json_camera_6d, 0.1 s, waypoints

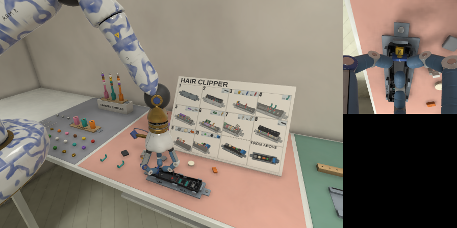R -36 184 621, 1 93 38, 79 -24 56, 22, tips 0 -21 133, 18 10 133, -13 8 131. Base. Camera 467, -2 -90 -44
{"arm": {"position": [-0.036, 0.184, 0.621], "rotation": [-0.612, -0.290, 0.736, 0.791, -0.242, 0.562], "gripper": 0.022, "thumb": [0.000, -0.021, 0.133], "index": [0.018, 0.010, 0.133], "middle": [-0.013, 0.008, 0.131]}, "base": [0.000, 0.000, 0.000]}

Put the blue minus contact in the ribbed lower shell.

{"arm": {"position": [-0.036, 0.187, 0.621], "rotation": [-0.595, -0.345, 0.726, 0.803, -0.282, 0.524], "gripper": 0.007, "thumb": [0.000, -0.018, 0.131], "index": [0.015, 0.006, 0.131], "middle": [-0.013, 0.008, 0.131]}, "base": [0.000, 0.001, 0.000]}
